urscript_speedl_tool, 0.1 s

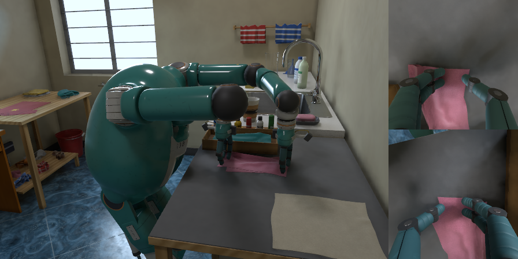R 92 500 1033, 0 100 3, 39 -3 92, 31, tips 0 -25 145, 12 24 146, -12 24 146. L 294 496 952, 3 100 6, -38 7 -92, 31, tips 0 25 146, 12 -23 146, -12 -24 146. Base. Camera 524, -1 35 94, 100 4 0

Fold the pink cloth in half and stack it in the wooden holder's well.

speedl(in_tool([0.002, 0.001, 0.017, 0.00, 0.00, 0.00]), a=5) # right
rq_move(192) # right
set_thumb([0.000, 0.000, 0.000]) # right
set_index([0.000, 0.000, 0.000]) # right
set_middle([0.000, 0.000, 0.000]) # right
speedl(in_tool([0.001, 0.003, 0.018, 0.00, 0.00, 0.00]), a=5) # left
rq_move(191) # left
set_thumb([0.000, 0.000, 0.000]) # left
set_index([0.000, 0.000, 0.000]) # left
set_middle([0.000, 0.000, 0.000]) # left
set_base([0.000, 0.000, 0.00])
